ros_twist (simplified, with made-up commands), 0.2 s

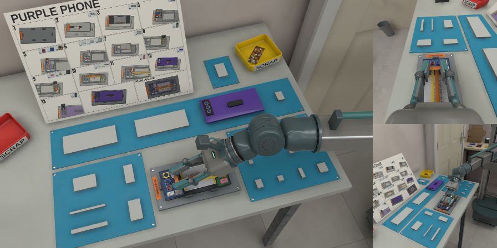R 974 -185 43, 87 0 -50, 0 -100 0, 25. Base. Camera 1011 147 813, -10 -52 -85, -97 24 -4

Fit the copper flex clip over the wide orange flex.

twist: {linear: {x: 0.000, y: 0.002, z: -0.002}, angular: {x: 0.00, y: 0.00, z: 0.00}}
gripper: {position: 0.019}
cmd_vel: {linear: {x: 0.000, y: 0.000}, angular: {z: 0.00}}
